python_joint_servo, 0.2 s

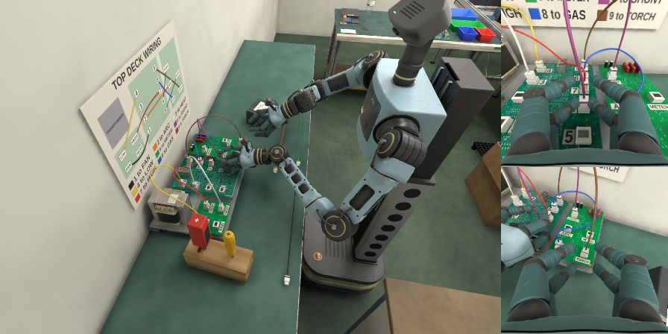R joints 48 20 -63 121 5 -93 140, 513 -3 138, 82 12 -56, 24 -96 14, 26, tips 19 -21 131, 19 22 132, -19 20 131, -19 -21 131. L joints 22 28 -42 109 -24 -55 151, 612 138 84, 97 0 -25, 0 -100 1, 21, tips 19 17 131, 19 -20 131, -19 -13 130, -19 11 130. Torso joints 664. Base. Camera 371 840 822, 13 -67 -73, -98 -18 0
right.servo_j([0.829, 0.345, -1.093, 2.109, 0.085, -1.627, 2.446])
right.gripper.move(0.026)
right.move_thumb(0.019, -0.021, 0.131)
right.move_index(0.019, 0.022, 0.132)
right.move_middle(-0.019, 0.020, 0.131)
right.move_ring(-0.019, -0.021, 0.131)
left.servo_j([0.380, 0.494, -0.742, 1.906, -0.424, -0.963, 2.642])
left.gripper.move(0.021)
left.move_thumb(0.019, 0.017, 0.131)
left.move_index(0.019, -0.020, 0.131)
left.move_middle(-0.019, -0.013, 0.130)
left.move_ring(-0.019, 0.011, 0.130)
torso.move(0.664)
base.move(0.000, 0.000, 0.000)

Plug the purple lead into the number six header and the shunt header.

right.servo_j([0.829, 0.345, -1.094, 2.110, 0.085, -1.629, 2.447])
right.move_index(0.019, 0.021, 0.131)
right.move_middle(-0.019, 0.021, 0.131)
left.servo_j([0.377, 0.496, -0.741, 1.907, -0.423, -0.965, 2.642])
left.gripper.move(0.018)
left.move_thumb(0.019, 0.016, 0.131)
left.move_index(0.019, -0.019, 0.131)
left.move_middle(-0.019, 0.010, 0.117)
left.move_ring(-0.019, -0.011, 0.116)
